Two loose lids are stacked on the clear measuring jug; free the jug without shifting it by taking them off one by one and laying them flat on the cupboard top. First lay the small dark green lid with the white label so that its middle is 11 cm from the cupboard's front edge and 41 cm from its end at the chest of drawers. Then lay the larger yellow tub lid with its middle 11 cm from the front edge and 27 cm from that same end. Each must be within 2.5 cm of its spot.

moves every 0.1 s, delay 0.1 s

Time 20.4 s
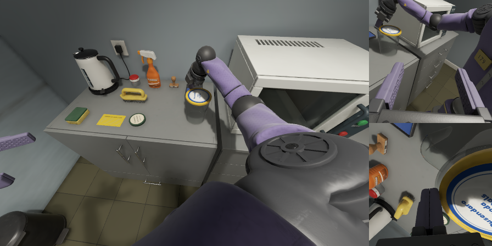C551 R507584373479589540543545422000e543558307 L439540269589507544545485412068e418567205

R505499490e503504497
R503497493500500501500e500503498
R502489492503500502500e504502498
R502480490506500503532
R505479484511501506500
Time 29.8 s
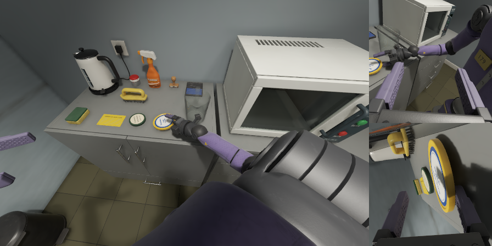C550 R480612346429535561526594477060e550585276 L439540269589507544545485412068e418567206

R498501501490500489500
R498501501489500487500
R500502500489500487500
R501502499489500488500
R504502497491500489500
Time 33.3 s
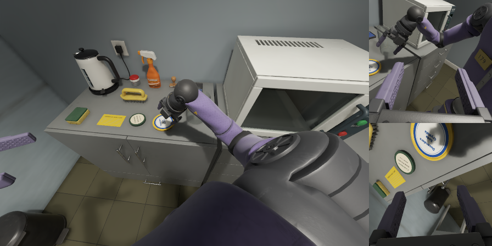C550 R481587332460585534564553445068e542577293 L439541269589507544545485412068e418568206

hold
hold
hold
hold
hold
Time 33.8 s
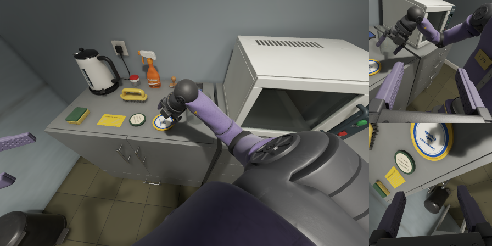C550 R481587332460585534564553445068e542577293 L439541269589507544545485412068e418568206

done
